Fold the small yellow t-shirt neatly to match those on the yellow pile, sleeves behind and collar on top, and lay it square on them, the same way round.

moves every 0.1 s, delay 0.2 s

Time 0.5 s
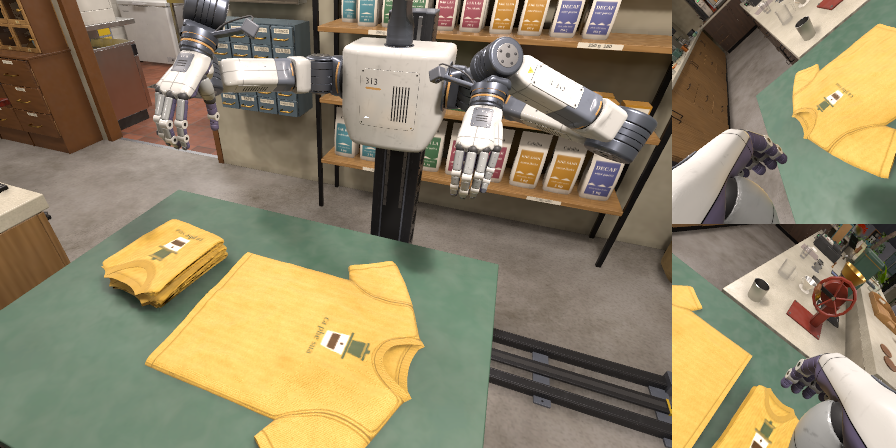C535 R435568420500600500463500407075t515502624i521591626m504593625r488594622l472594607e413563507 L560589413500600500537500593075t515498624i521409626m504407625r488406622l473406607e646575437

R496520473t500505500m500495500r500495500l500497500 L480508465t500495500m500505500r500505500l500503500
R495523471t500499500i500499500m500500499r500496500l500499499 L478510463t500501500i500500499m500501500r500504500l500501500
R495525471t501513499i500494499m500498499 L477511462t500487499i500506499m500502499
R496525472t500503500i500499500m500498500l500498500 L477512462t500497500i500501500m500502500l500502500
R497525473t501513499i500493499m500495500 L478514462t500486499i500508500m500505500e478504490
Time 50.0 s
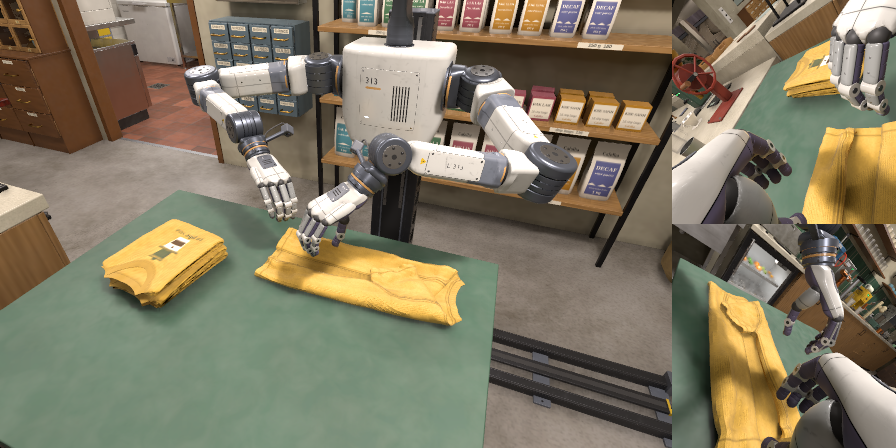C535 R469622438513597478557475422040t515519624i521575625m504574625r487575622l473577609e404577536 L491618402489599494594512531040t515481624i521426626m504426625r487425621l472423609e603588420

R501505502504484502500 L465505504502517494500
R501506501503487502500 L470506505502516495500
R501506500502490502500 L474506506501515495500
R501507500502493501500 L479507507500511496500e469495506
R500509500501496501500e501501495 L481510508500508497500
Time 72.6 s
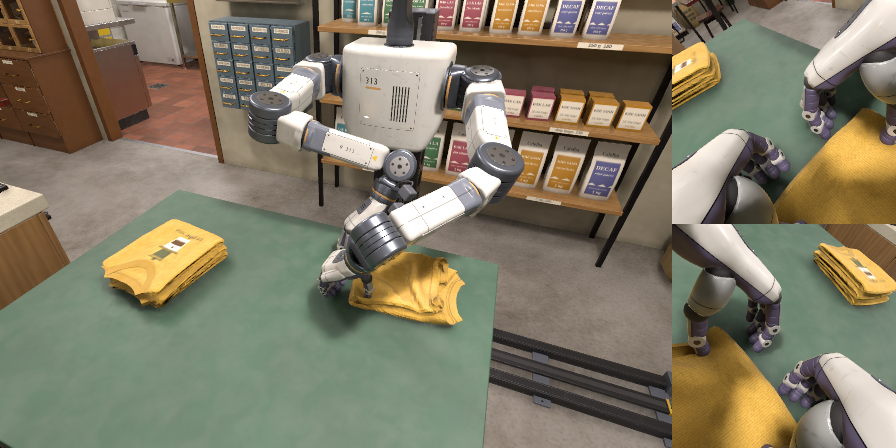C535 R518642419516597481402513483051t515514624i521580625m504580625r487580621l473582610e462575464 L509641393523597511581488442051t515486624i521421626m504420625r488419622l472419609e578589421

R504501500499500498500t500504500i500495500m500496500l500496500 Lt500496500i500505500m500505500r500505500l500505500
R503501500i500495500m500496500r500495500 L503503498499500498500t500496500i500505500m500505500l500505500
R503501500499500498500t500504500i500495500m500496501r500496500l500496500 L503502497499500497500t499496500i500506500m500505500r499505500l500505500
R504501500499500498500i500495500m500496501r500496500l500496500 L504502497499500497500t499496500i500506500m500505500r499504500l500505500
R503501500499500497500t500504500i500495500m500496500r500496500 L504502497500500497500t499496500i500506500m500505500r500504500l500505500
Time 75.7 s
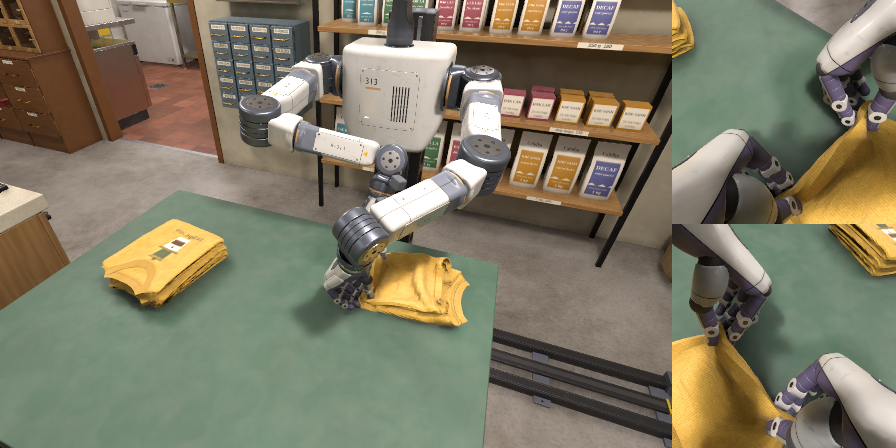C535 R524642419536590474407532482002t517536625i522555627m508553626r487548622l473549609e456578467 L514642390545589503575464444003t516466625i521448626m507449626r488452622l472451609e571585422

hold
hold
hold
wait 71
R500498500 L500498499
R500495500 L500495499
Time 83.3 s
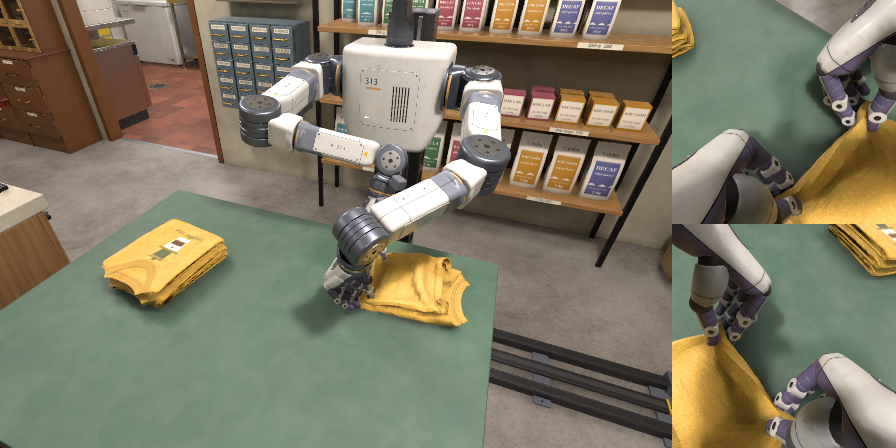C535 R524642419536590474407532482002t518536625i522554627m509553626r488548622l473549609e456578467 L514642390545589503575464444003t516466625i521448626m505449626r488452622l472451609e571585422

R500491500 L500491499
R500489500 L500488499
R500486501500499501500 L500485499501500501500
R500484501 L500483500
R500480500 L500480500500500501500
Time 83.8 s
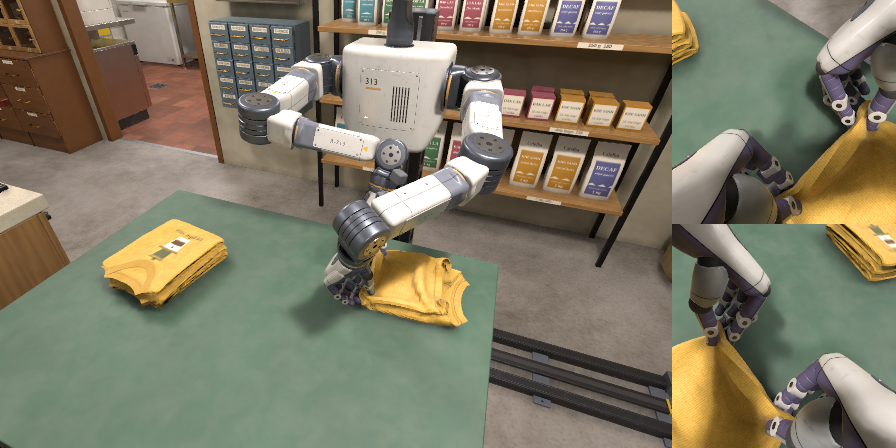C535 R523638419535590474407531482002t518537625i522554627m509553626r488548622l473549609e455577467 L514638390545589503575464445002t516466625i521448626m505449626r488452622l472451609e572584422

R500478500500500501500 L499477499500499502500
R500476501501499502500 L499475499501499502500
R500475501501499503500e503481499 L500474500501499502500
R499475501501499502500 L500473500501499502500e506485499
R499474501501499502500 L500473499501499503500
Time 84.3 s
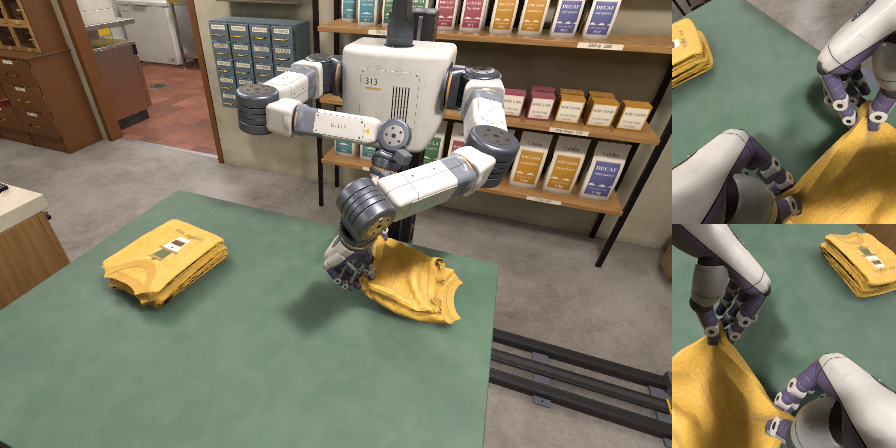C535 R523626420533591475406529481002t518537625i522554627m509553626r488548622l473549609e456571467 L514627390543590505577467445002t516466625i521448626m505449626r488453622l472451609e573580421

R499474501501499503500 L500474499501499503500
R499475501501498503500 L500474499501499503500
R498476501501498503500 L500474499501498503500
R497475501501497504500e502476503 L500474499501497504500
R497475501501496504500e503467505 L500474499501496504500
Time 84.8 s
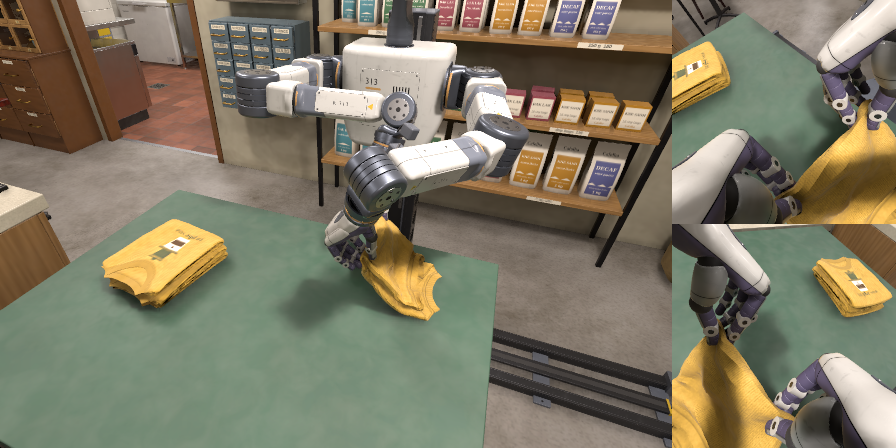C535 R522613420530593477405525479002t518537625i522555627m509553626r488548622l473549609e457562467 L514613390538592507579472446002t516466625i521448626m505449626r488453622l472451609e575573420

R497475501501496505500e503464507 L501474499501496504500
R496476501501496505500e505467507 L500474499501496505500
R496477501501495505500e503473507 L500476499501495505500
R495479501501495505500e503475508 L501478499501495505500
R494481500501494505500e503473510 L501479498501494506500i497528485
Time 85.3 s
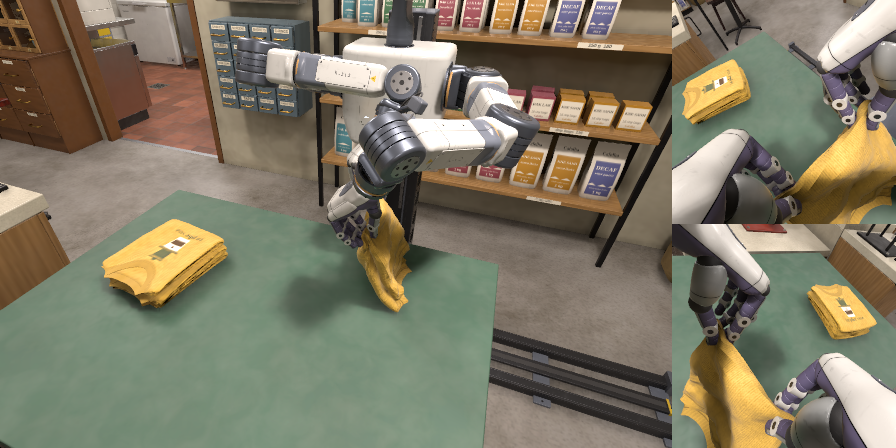C535 R520601420524595480405518474002t518537625i522555627m509554626r488548622l473549609e458547469 L514602390531594511584478450002t516466625i521448626m505448626r488452622l472451609e578568419

R493482500501493506500e501477510 L500481498501493506500m500515492
R492483500501493506500 L500482498500492506500
R489484500501491506500 L499483498500491506500
R487484499500490506500 L499484497501490506500
R485485498500488507500 L499484497501489507500
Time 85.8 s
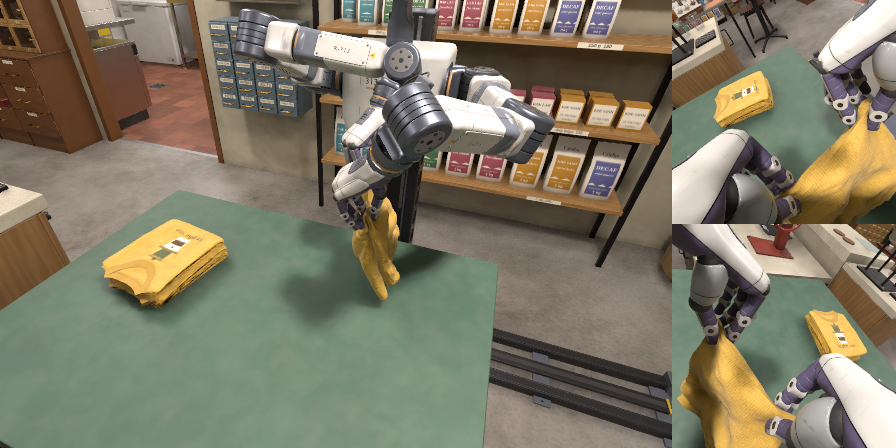C535 R516591421516598485408509463002t518537625i522555627m509554626r488548622l473549609e459536474 L513591390519597515592488462002t516465625i521448626m504448627r488452622l472451609e584566419

R485486497500487507500 L499485497500488507500
R484487496500487507500 L500486496499487507500
R483487496499487507500 L499487496499486507500e522499500
R482488494499487506500 L498488496499486507500
R482490494499487506500 L497490497499487506500
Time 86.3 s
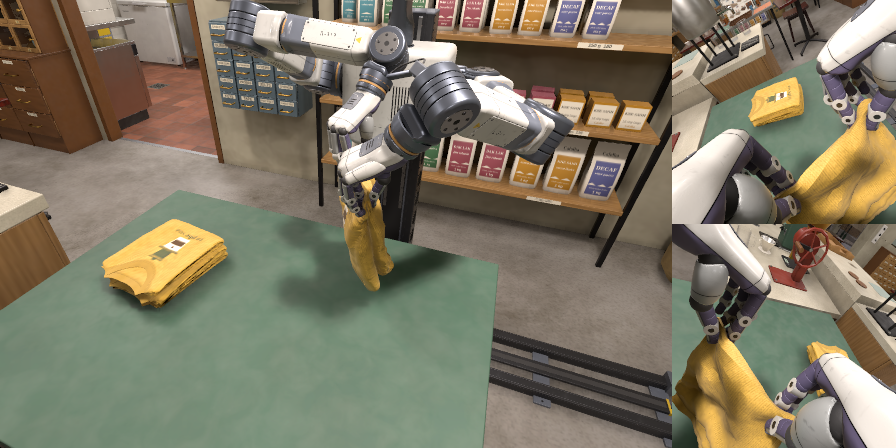C535 R508583419507599487418498443002t519537625i522555627m509554626r488548622l473549609e453532478 L512583388504598517598500482002t515465625i521448626m504448627r488452622l472451609e592566418

R482493494498488506500 L497492496499488506500
R483494493498488506500 L497493496498488506500
R484495492498489505500 L497494495498488505500
R484495491498489505500 L496495495498489505500
R483496490498489505500 L495495495498490505500
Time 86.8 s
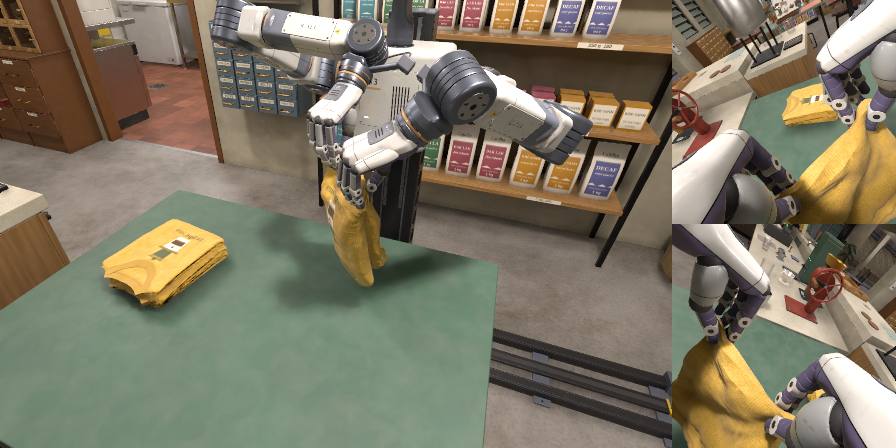C535 R499579416500599485433489426002t519537625i522555627m509554626r488547622l473549609e446530484 L510579386490598514599510504002t515465625i521448626m504448627r488452622l472451609e601566418

R482496489498490504500i496470485 L494495494498490504500
R482496488498490504500 L494496493498490504500
R481496486497489504500 L493496492498489504500
R481497485497489504500 L493497492498489504500
R480497485497490503500 L492496491497490504500
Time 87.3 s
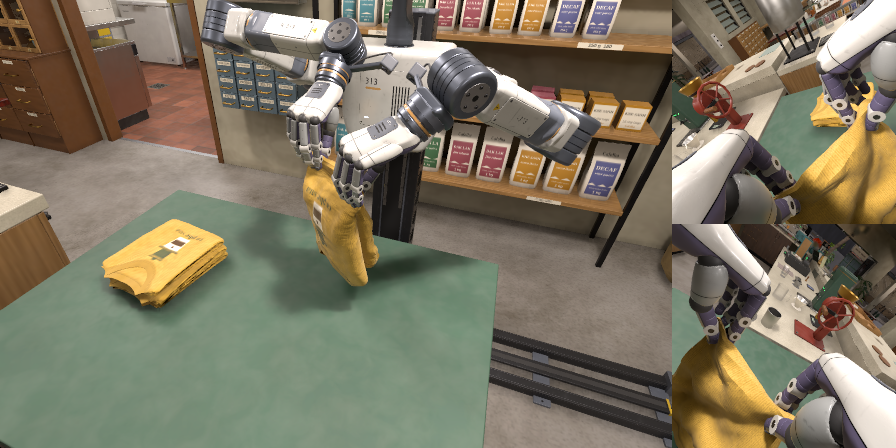C535 R491576410495598481449481416002t520538625i522555627m509554626r488547622l473549609e438532488 L507577383480598507596518522002t514465625i522448626m504447627r487452622l472451609e605567419

R480497484497490503500 L492497491497491503500e500495500
R481498483497490503500 L491497491497491503500e499494500
R481498483497491503500 L491498490498491503500
R481498482497492503500 L490498489498491503500
R482498481497492503500 L490498488497491503500
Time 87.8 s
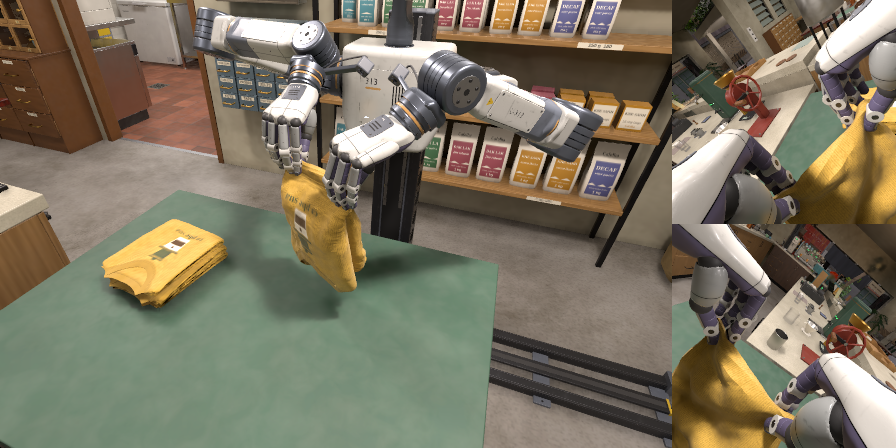C535 R481575401494597476467475409002t520538625i522555627m509554626r488547622l473549609e432536492 L502575378473596499589525538002t514465625i522448626m504447627r487452622l472451609e605565419

R482499482497492503500 L490498488497492502500
R483499482497493502500 L490499488498493502500
R483499481498494502500 L490499487498494502500
R484500481498495502500 L490500487497495502500
R485501481497495502500 L490500486497495502500
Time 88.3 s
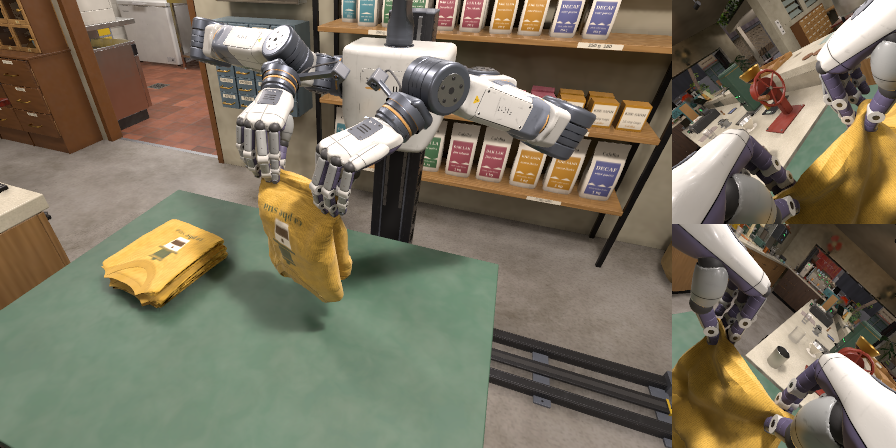C535 R473574392493595470481470407002t520538625i522556627m509554626r488547622l473549609e428541494 L496574371470595491581530550002t514465625i522448626m504447627r487452623l472451609e601564419

R485501481497495501500e500504498 L490501486498495501500
R485500480498496501500 L490500485498496501500
R485499480498496502500 L490500484498496502500
R485501479498496502500 L490500483498496502500
R485501478498496501500 L489501482498496501500e484496501
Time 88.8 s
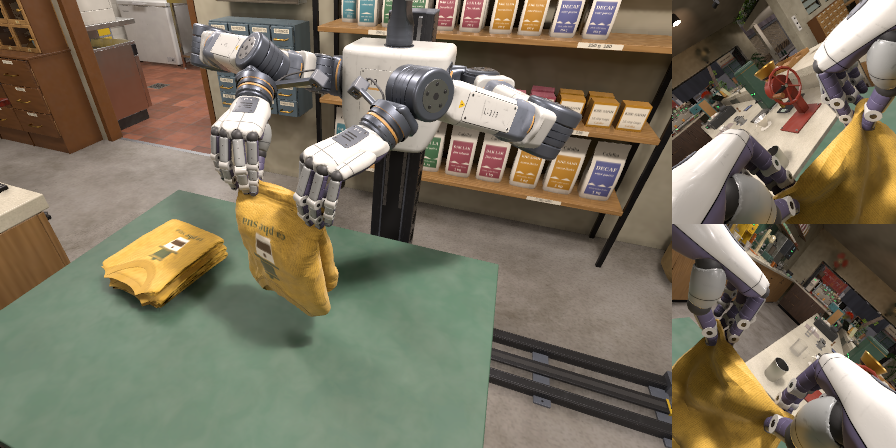C535 R466573381493594467489466406002t521538625i522556627m509554626r488547622l473549609e428544492 L491574363469594485577534554002t514465624i521448626m504447627r487451623l472451609e595564418

R485501479498497501500 L488500482498496501500e482494501
R485500479498497501500 L488499482498497501500
R486499478498497501500 L489500482498497501500
R487500479498498501500 L490500481499497501500
R488500480498498501500 L491500481499498501500
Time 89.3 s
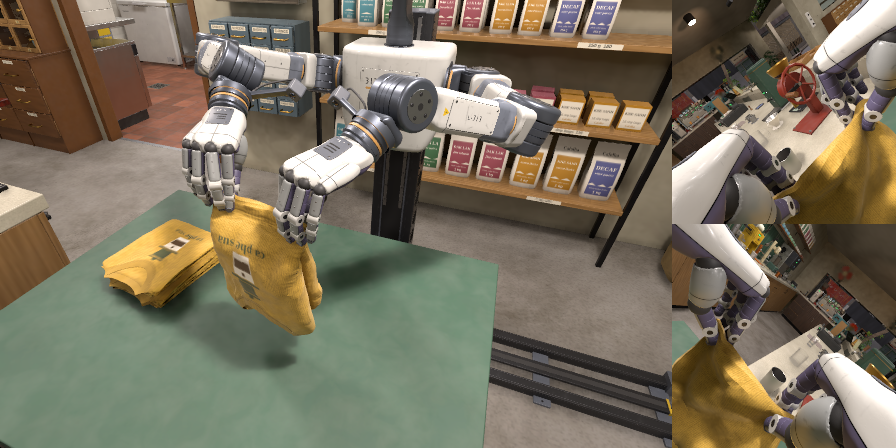C535 R458574370494593464496464407002t521538625i522556627m509554626r488547622l473549609e431547487 L485574353468593480572537558002t514465624i522448626m504447627r487451623l472451609e586563419

R490500482 L491500484499498501500
R491500485499499501500 L492500486
R493500487 L494499487
R494500489 L495499489499499500500
R495499491499500500500 L496500491
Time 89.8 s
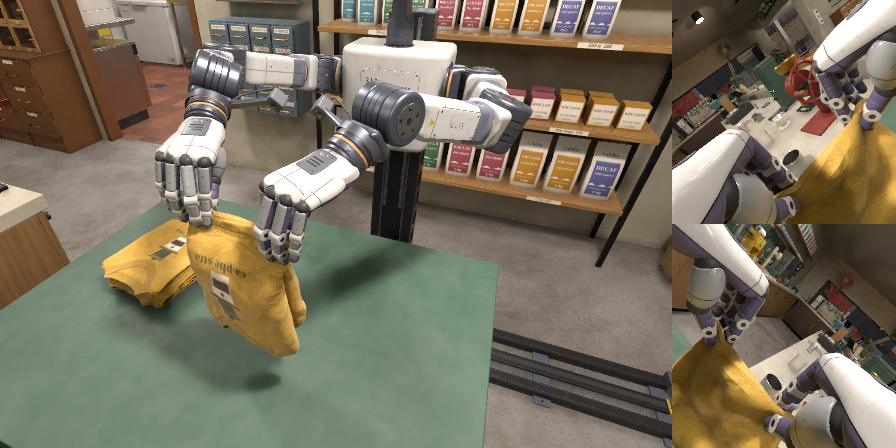C535 R453574360494592462500462408002t521538625i522556627m509554626r488547622l473549609e436551481 L480574344468592478570539560002t514465624i522448626m504447627r487451623l472451609e574562421

R496499494 L497500494
R498500497 L498500497499500501500
hold
L501500499
hold
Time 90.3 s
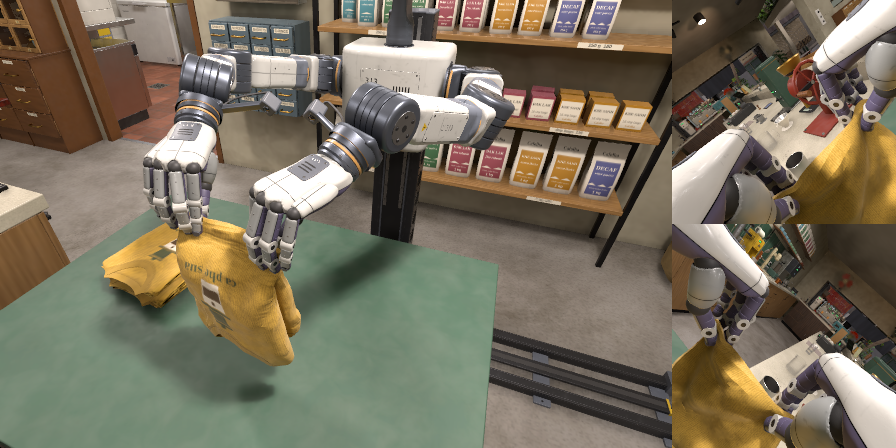C535 R451574357494592461499461408002t521538625i522556627m509554626r488547622l473549609e440553478 L478574341467592477569540560002t514465624i521448626m504447627r487451623l472451609e566561423

hold
hold
hold
B500496500
B500487500
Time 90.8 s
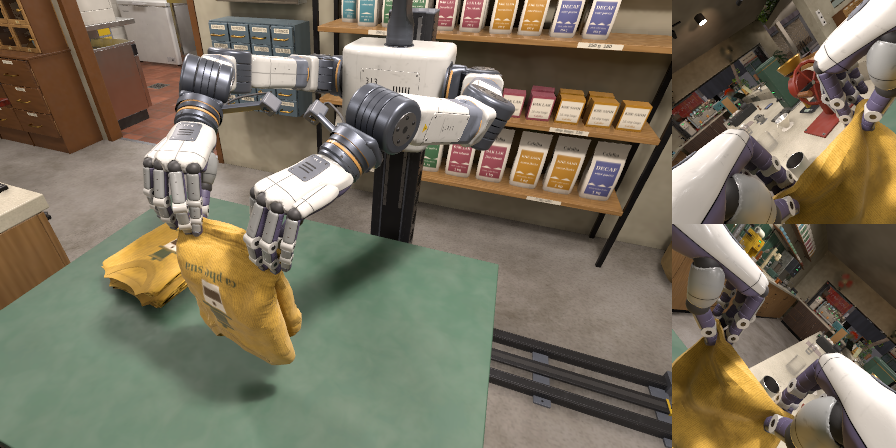C535 R451574357494592461499461408002t521538625i522556627m509554626r488547622l473549609e440553478 L478574341467592477569540560002t514465624i522448626m504447627r487451623l472451609e566561423

B500475500
L497500502500500499500 B500464500
L496500502 B500455500
B500447500
B499441500
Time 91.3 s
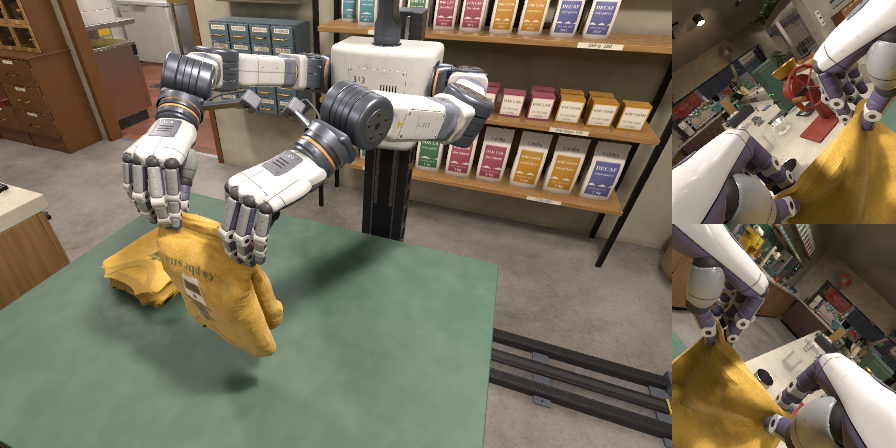C535 R441574361493592461500461408002t521538625i522556627m509554626r488547622l473549609e431553481 L468574345467592477569540560002t514465624i522448626m504447627r487451623l472451609e558561426

B499436500
B500433500
B500432501
B500433501
B500436500
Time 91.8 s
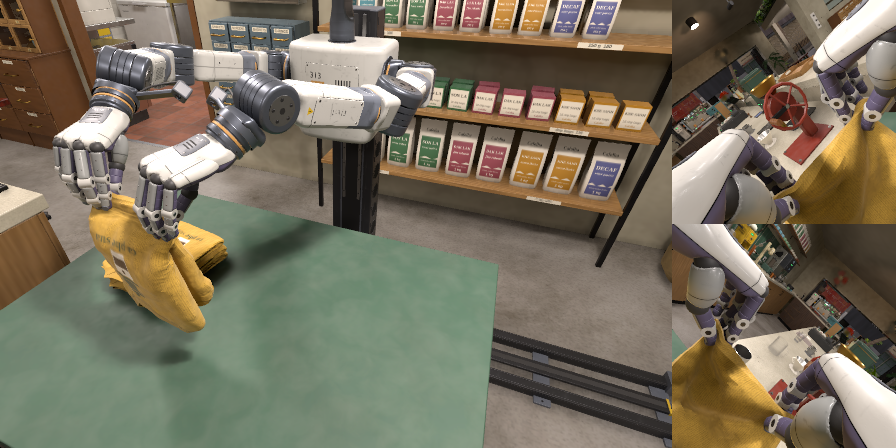C535 R409574374494592461499461408002t521538625i522556627m509554627r488547622l473549609e402553493 L437574358468592477569540560002t514465624i522448626m504447627r487451623l472451609e528561439

B499441500
B499446500
B500455500
B500464500
B500474500
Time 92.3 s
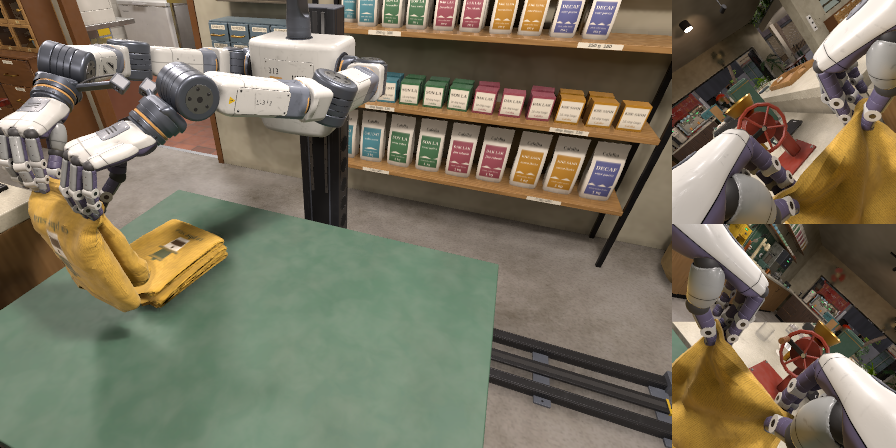C535 R382574385494592461500461408002t521538625i522556627m509554627r488547622l473549609e371553506 L409574369468592477569540560002t514465624i522448626m504447627r487451623l472451609e497561451

B500485500
hold
hold
hold
hold
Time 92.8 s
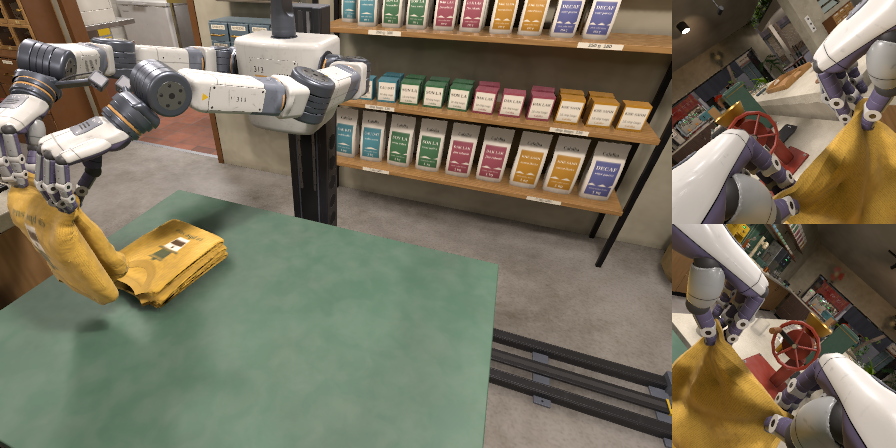C535 R371574389494592461500461408002t521538625i522556627m509554627r488547622l473549609e359553510 L398574374468592477569540560002t514465624i522448626m504447627r487451623l472451609e486561456

hold
hold
hold
hold
hold
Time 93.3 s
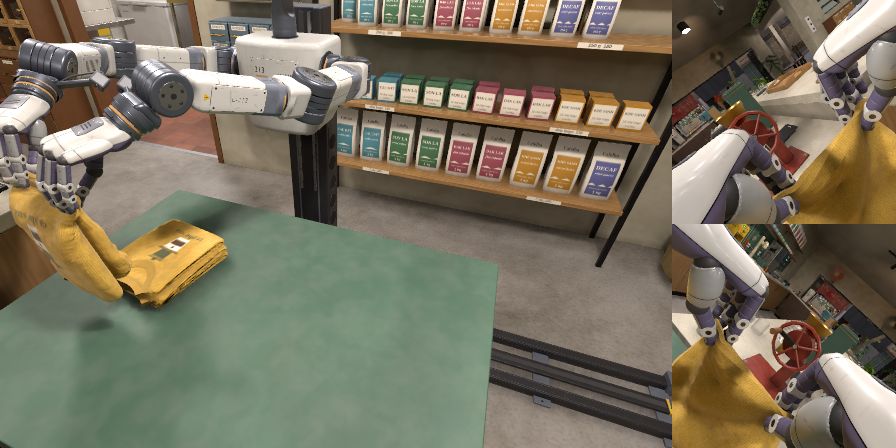C535 R371574389494592461500461408002t521538625i522556627m509554627r488547622l473549609e360553510 L398574374468592477569540560002t514465624i522448626m504447627r487451623l472451609e486561456

hold
hold
hold
hold
L500500500
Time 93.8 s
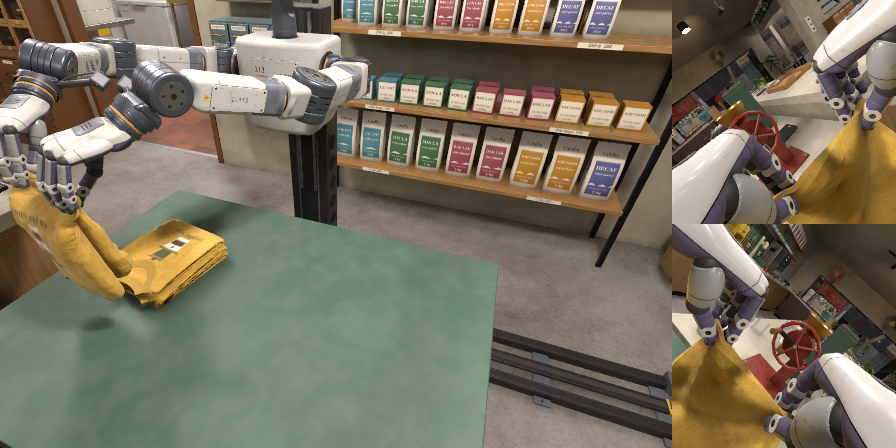C535 R371574389494592461500461408002t521538625i522556627m509554627r488547622l473549609e360553510 L398574374468592477569540560002t514465624i522448626m504447627r487451623l472451609e486561456

hold
hold
hold
hold
R499501499499500501500 L499501498499500501500
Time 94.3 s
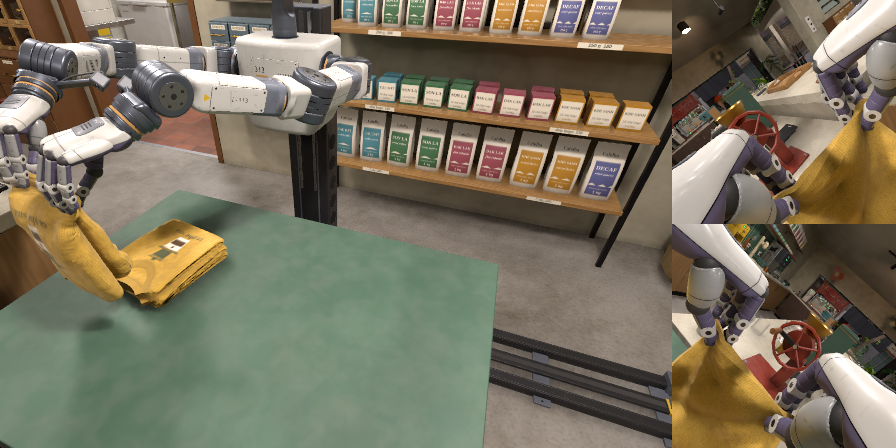C535 R371574389494592461500461408002t521538625i522556627m509554627r488547622l473549609e360553510 L398574374468592477569540560002t514465624i522448626m504447627r487451623l472451609e486561456

R498503497497500502500 L498503497497500502500
R497506495496501502500 L497505495496501502500
R496508494495501503500 L496507493495501503500
R495509492493500504500 L495509491493500504500
R494510492492500504500 L495511491493500504500
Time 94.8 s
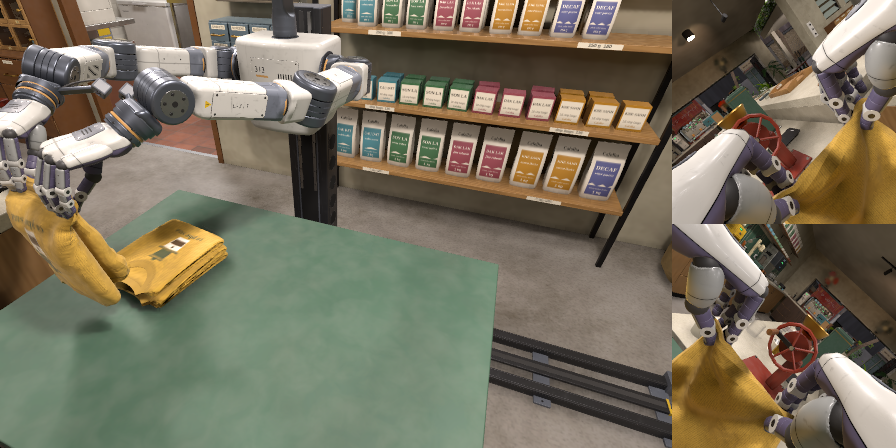C535 R370575387491590457500457410002t521538625i522556627m509554627r488547622l473549609e359554510 L397575372465590473569544558002t514465624i522448626m504447628r487451623l472451609e486562455

R495512493493501504500 L495512492493501504500m501517490
R496513495494501504500 L496513494494501504500
R498514497495500503500 L499515496494500504500
R500515499496500502500 L500515499495500503500
R500516501496500502500t501545473 L500516501496500502500
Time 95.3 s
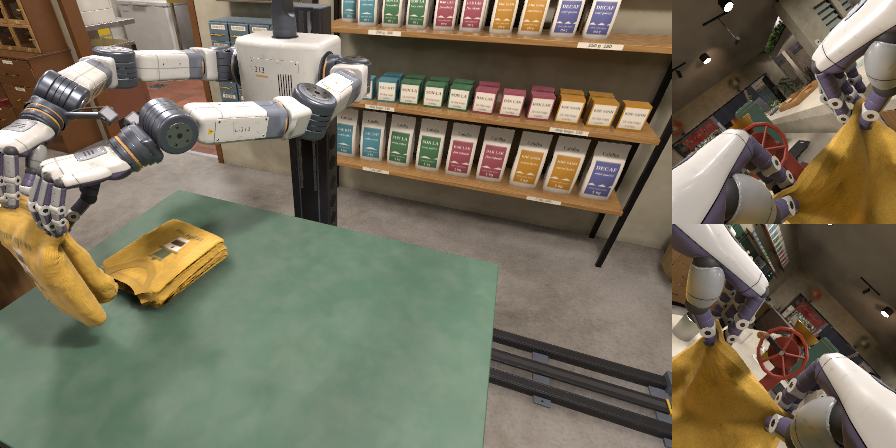C535 R367581383484583447503447416002t521538625i522556627m509554627r488547622l473549609e358558510 L394582368459583463566555551002t514464624i522447626m504446628r487451623l472451609e486569455

R500516501496500502500 L501517501497500502500
R500518502497500502500e495510503 L501517502498500502500
R501517502e496511503 L501517502498500502500
R502515502498500501500e497511501 L502516502
R501514502498500501500e497512501 L502514502498500501500
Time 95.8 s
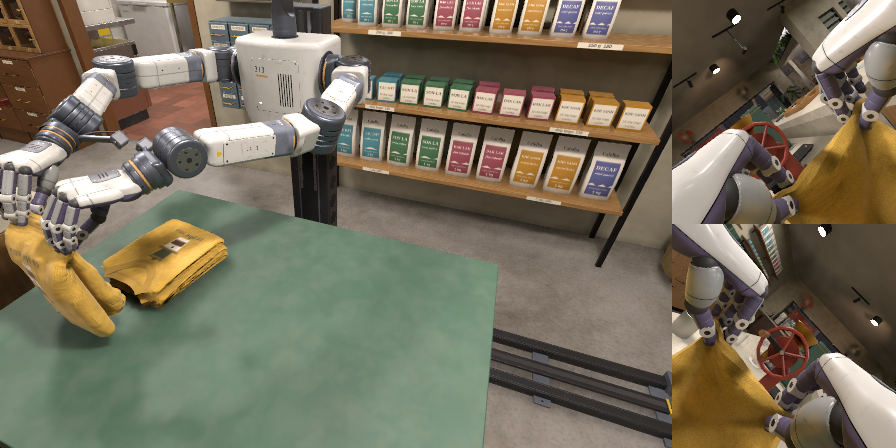C535 R368589384482580442504442419002t521539625i522556627m509554627r488547622l473549609e355564512 L395589368456580458564560548002t514464624i522447626m504446628r487451623l472451609e491576454

R502512505 L503511504
R504510508499500501500 L505510508
R506509511 L507509512499500501500e520506496
R508508514 L508508514e522508497
R509506515 L509507515e521513499
